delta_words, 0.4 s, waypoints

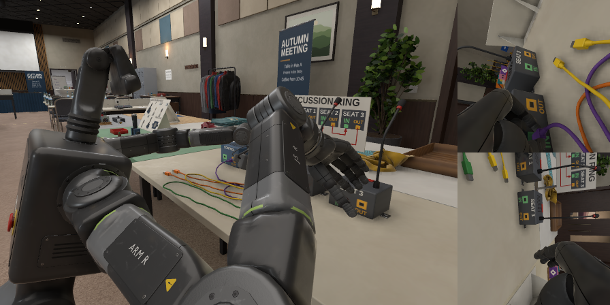R 227 199 450, 60 74 -29, 44 0 90, 96, tips 15 -12 123, 21 106 124, 4 106 125, -13 107 122, -28 104 102. L 207 321 894, 43 86 29, -74 15 66, 3, tips 15 -32 124, 17 -55 126, 7 -45 62, -10 -43 56, -22 -42 51. Base. Camera 365, 0 24 97, 100 0 0

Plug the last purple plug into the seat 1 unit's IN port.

R right 1 down 1 away 1 tipaway 0t500500500 L right 8 away 9 tipaway 0 close 3t504464483i507536478m500500500r500500500l501500500 B500500500
